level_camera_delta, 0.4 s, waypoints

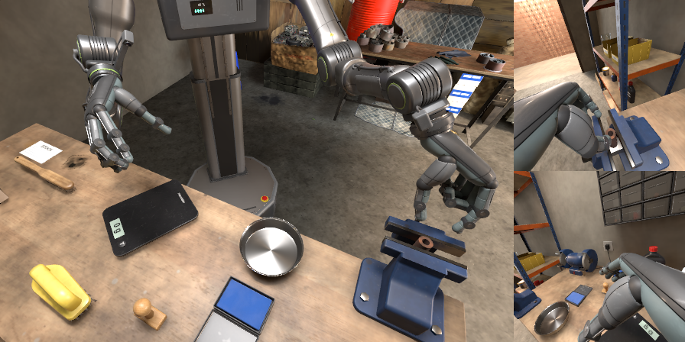R -230 327 411, 67 67 -33, -27 -20 -94, 114, tips 18 -13 147, 25 124 148, 5 125 149, -15 125 145, -33 123 122. L 339 398 268, -14 92 -36, -90 4 44, 25, tips 18 -26 148, 18 -86 149, 7 -52 88, -12 -48 78, -26 -46 71. Camera 1463, 0 71 71, 100 1 0

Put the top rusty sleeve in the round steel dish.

R501499500500500500500 L496502494501498499501t500501500i500501500m500500500r500500500l500500500
